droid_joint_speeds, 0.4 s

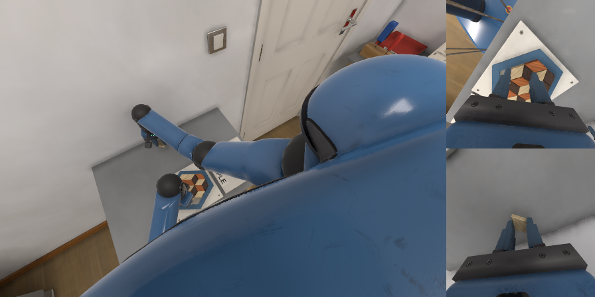R joints -20 37 57 0 -94 40, 613 -21 58, 1 1 -100, 34 94 1, 26. L joints -43 -8 121 0 -112 -19, 294 16 65, 0 0 -100, 89 46 0, 40. Torso joints 702. Base. Camera 83 -37 808, 38 -26 -89, -57 -82 0

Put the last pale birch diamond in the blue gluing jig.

[-0.13, -0.55, 0.94, 0.00, -0.39, -0.60, 0.76, 0.33, -0.15, 0.14, 0.01, 0.01, -0.30, 0.57, 0.000, 0.000, 0.000, 0.000]
